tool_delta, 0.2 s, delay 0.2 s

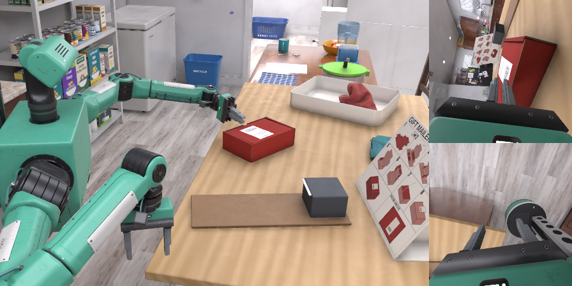R -139 674 875, -1 100 0, -98 -1 -21, 72. L 117 736 1808, 64 19 -74, -13 98 14, 10. Base. Camera 838, 1 42 91, 100 -1 0

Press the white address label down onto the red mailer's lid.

R500501500500500500500 L496470502470500500509 B500500500
